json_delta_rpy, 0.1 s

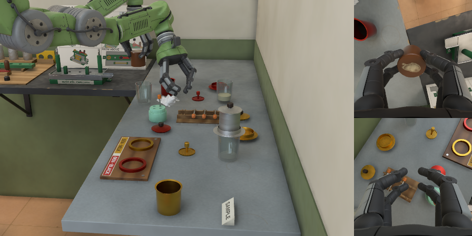R 583 -33 110, 10 -60 -79, -99 -9 -5, 20, tips 19 -18 146, 18 18 146, -18 18 146, -18 -18 146. L 535 382 131, 0 -1 -100, -77 64 0, 30, tips 19 20 146, 18 -26 146, -18 -33 145, -18 28 146. Base. Camera 205 -1190 504, 28 89 -37, 95 -30 -1

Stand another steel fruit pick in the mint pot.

{"right": {"position": {"x": 4.2, "y": -4.3, "z": -7.6}, "rotation": {"roll": 6.1, "pitch": -0.6, "yaw": -3.5}}, "left": {"grip": 0.12}}
